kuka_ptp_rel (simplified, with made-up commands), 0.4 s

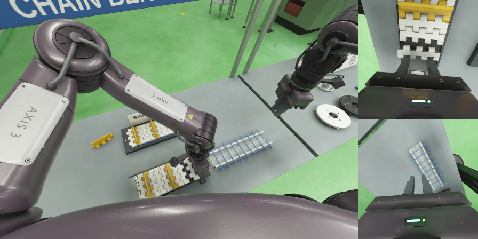R joints 145 69 -144 108 -84 16 41, 422 -400 247, -1 0 -100, -99 17 0, 19. L joints 104 -12 -122 104 -51 7 -49, 296 -87 72, -5 -1 -100, 95 29 -5, 44. Torso joints 806. Base. Camera 127 -10 665, 56 -5 -83, -8 -100 0

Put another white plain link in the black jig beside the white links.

L: PTP_REL {A1 -0.45, A2 0.20, A3 -0.87, A4 -0.47, A5 0.55, A6 -0.25, A7 -0.72}
L: GRIP(33.8)
